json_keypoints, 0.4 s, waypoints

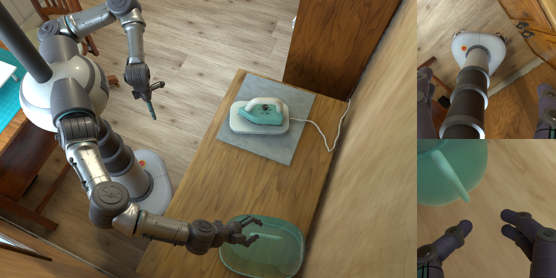R 375 -567 292, 83 -10 -55, 43 74 51, 24, tips 0 -18 96, 8 17 96, -8 17 97. L 222 -43 222, 0 0 -100, 0 -100 0, 83, tips 0 50 96, 8 -49 97, -8 -49 97. Camera 243 -719 1199, 11 44 -89, 93 -35 -6
{"right": {"points": [276.0, -555.3, 358.3, 365.7, -583.3, 280.6, 384.6, -550.9, 303.1], "thumb": [0.0, -17.7, 95.7], "index": [7.6, 17.2, 96.4], "middle": [-7.6, 17.4, 96.8]}, "left": {"points": [221.7, -42.9, 342.2, 221.7, -94.5, 222.1, 221.7, 8.7, 222.2], "thumb": [0.0, 50.0, 96.0], "index": [7.6, -49.3, 96.7], "middle": [-7.6, -49.3, 96.7]}}

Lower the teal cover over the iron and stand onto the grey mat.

{"right": {"points": [278.5, -572.3, 338.1, 367.1, -602.1, 259.8, 386.6, -569.4, 281.8], "thumb": [0.0, -17.9, 95.8], "index": [7.6, 17.4, 96.5], "middle": [-7.6, 16.8, 96.2]}, "left": {"points": [221.9, -42.8, 342.0, 221.9, -94.4, 222.0, 221.9, 8.8, 222.0]}}
